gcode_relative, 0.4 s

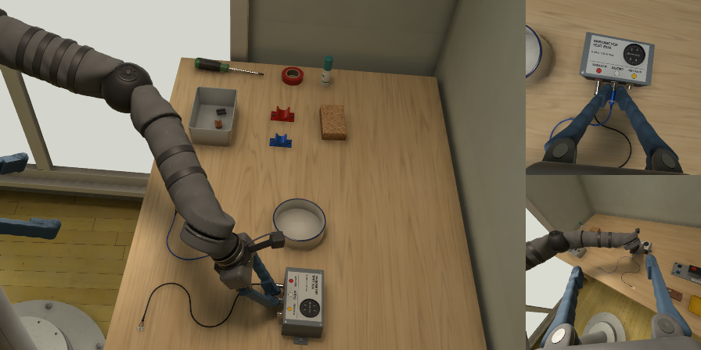R 424 -86 423, 56 66 -50, 75 -66 -5, 124. L 759 70 40, 48 10 -87, 20 -98 0, 9. Camera 871 -519 1103, -16 64 -75, 96 28 4

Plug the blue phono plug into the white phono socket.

T2 G91 G1 X0.9 Y0.1 Z-0.9 A0.0 B0.0 C0.0 S23.9
